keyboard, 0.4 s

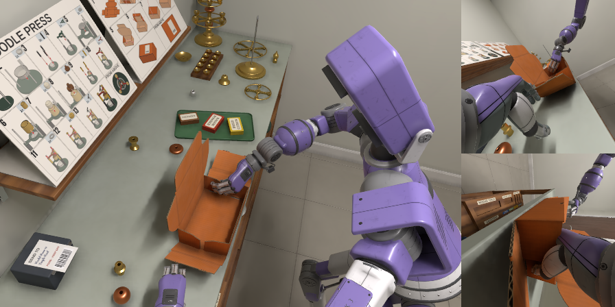R 33 968 825, -79 59 17, -21 0 -98, 0, tips 15 38 124, 21 53 125, 4 52 125, -13 52 121. L -61 929 434, -1 90 44, 3 44 -90, 58, tips 15 -10 124, 21 -83 125, 4 -83 126, -12 -84 122. Base. Camera 1000, 6 69 72, 100 -8 0

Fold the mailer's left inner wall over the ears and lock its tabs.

L> d9 r22 w47 i1 e6 x1
